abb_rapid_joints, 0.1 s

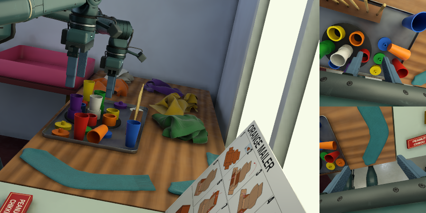R joints 95 55 -79 113 -81 102 -120, 407 -229 1033, 0 0 -100, 0 -100 0, 110. L joints 80 31 -82 98 83 -95 67, 461 109 921, -1 0 -100, 1 -100 0, 46. Torso joints 376. Base. Camera 610 -1282 1292, 2 96 -27, 98 3 18
T_ROB_R: MoveAbsJ [95.4,55.0,-79.5,113.4,-81.0,102.4,-120.3], vmax, fine, tool0;
T_ROB_R: g_MoveTo 110.0;
T_ROB_L: MoveAbsJ [80.5,31.4,-81.7,98.1,82.8,-94.6,66.6], vmax, fine, tool0;
T_ROB_L: g_MoveTo 45.9;
Set_torso [376.5];
Set_base [0.0,0.0,0.0];

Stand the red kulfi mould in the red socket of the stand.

T_ROB_L: MoveAbsJ [80.1,27.2,-81.9,99.4,82.2,-95.1,72.1], vmax, fine, tool0;
T_ROB_L: g_MoveTo 54.7;
Set_base [-0.2,-0.1,0.0];
